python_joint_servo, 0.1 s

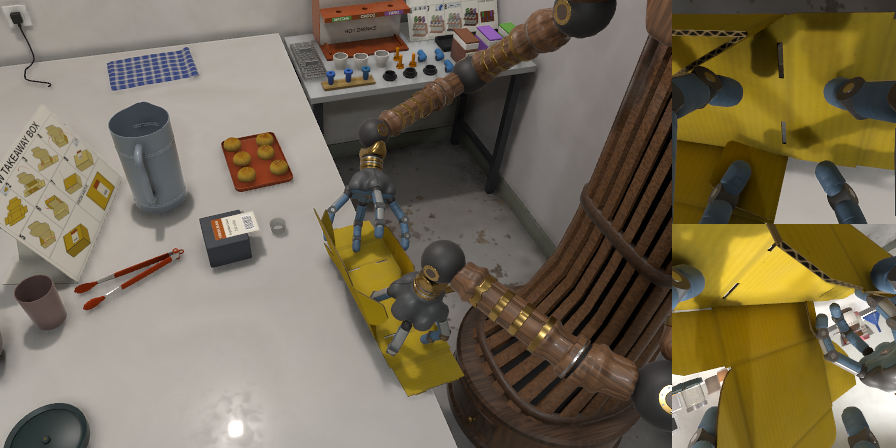R joints 83 46 -107 111 86 -50 -69, 604 -127 844, 29 79 -54, -9 58 81, 172, tips 0 -93 180, 99 -1 178, 0 98 179, -98 -1 179. L joints 57 50 -99 114 50 -84 17, 588 110 791, 12 -22 -97, -75 62 -24, 94, tips 0 57 179, 57 -1 179, 1 -57 179, -56 0 179. Torso joints 346. Base. Camera 919 797 1836, -18 -70 -69, -97 25 0
right.servo_j([1.453, 0.811, -1.861, 1.932, 1.497, -0.868, -1.203])
right.gripper.move(0.172)
right.move_thumb(0.000, -0.093, 0.180)
right.move_index(0.099, -0.001, 0.178)
right.move_middle(0.000, 0.098, 0.179)
right.move_ring(-0.098, -0.001, 0.179)
left.servo_j([0.991, 0.867, -1.725, 1.984, 0.879, -1.469, 0.296])
left.gripper.move(0.094)
left.move_thumb(0.000, 0.057, 0.179)
left.move_index(0.057, -0.001, 0.179)
left.move_middle(0.001, -0.057, 0.179)
left.move_ring(-0.056, 0.000, 0.179)
torso.move(0.346)
base.move(0.000, 0.000, 0.000)

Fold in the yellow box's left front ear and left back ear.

right.servo_j([1.455, 0.802, -1.863, 1.916, 1.515, -0.870, -1.218])
right.gripper.move(0.193)
right.move_thumb(0.000, -0.115, 0.175)
right.move_index(0.094, 0.001, 0.180)
right.move_ring(-0.098, 0.001, 0.179)
left.servo_j([1.103, 0.875, -1.775, 2.036, 0.851, -1.441, 0.250])
left.move_index(0.058, 0.000, 0.179)
left.move_middle(0.001, -0.058, 0.179)
